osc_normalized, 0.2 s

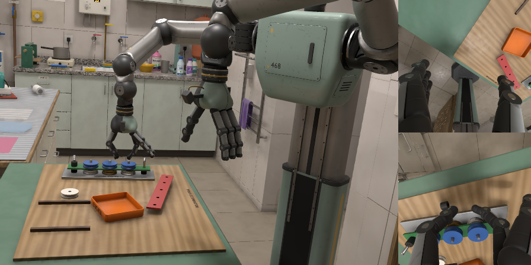R 388 -478 60, 0 1 -100, -76 65 1, 26, tips 0 -22 145, 23 103 129, 0 21 147, -23 103 129. L 542 63 263, 0 0 -100, 0 -100 0, 126, tips 0 76 145, 23 -74 147, 0 -74 147, -23 -74 147. Base. Camera 1247 708 527, -70 -67 -24, -71 70 9

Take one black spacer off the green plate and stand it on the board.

[0.174, -0.105, -0.035, -0.010, -0.009, 0.231, 0.53, 0.000, 0.000, 0.000, 0.000, 0.000, 0.000, 0.000, 0.000, 0.000, 0.000, 0.000, 0.000, 0.004, -0.001, -0.002, 0.000, 0.000, 0.000, -1.00, 0.000, 0.000, 0.000, 0.000, 0.000, 0.000, 0.000, 0.000, 0.000, 0.000, 0.000, 0.000, 0.000, 0.000, 0.000]
